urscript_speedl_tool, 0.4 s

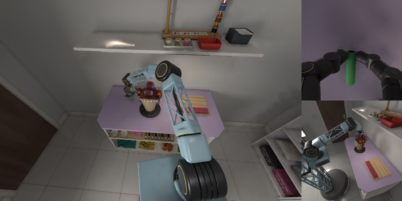R -226 887 873, -10 97 23, 87 -3 49, 14, tips 0 -21 175, 30 112 167, 0 17 178, -30 112 167. Base. Camera 937, 0 74 67, 100 0 0

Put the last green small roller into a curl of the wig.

speedl(in_tool([0.007, 0.003, -0.027, -0.11, -0.04, 0.02]), a=5)
rq_move(254)
set_thumb([0.000, -0.003, 0.003])
set_index([0.000, -0.025, 0.015])
set_middle([0.000, 0.002, 0.002])
set_ring([0.000, -0.023, 0.012])
set_base([0.000, 0.000, 0.000])
